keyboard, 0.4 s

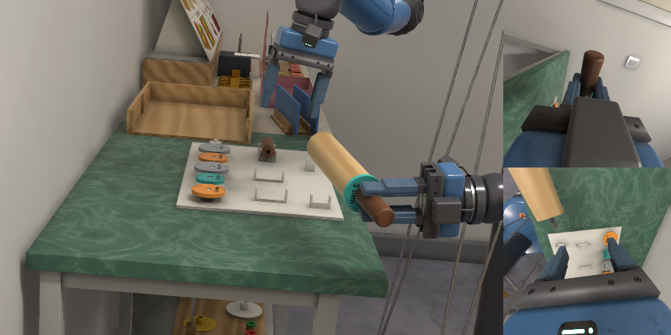R 86 265 1356, -16 99 2, -98 -16 -15, 74. L 192 336 1077, -99 8 -7, -8 -99 -10, 27. Base. Camera 476, 2 27 96, 100 -9 0

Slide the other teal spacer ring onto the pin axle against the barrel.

R> a56 f33 w66 k1 e3 l4 L> x27
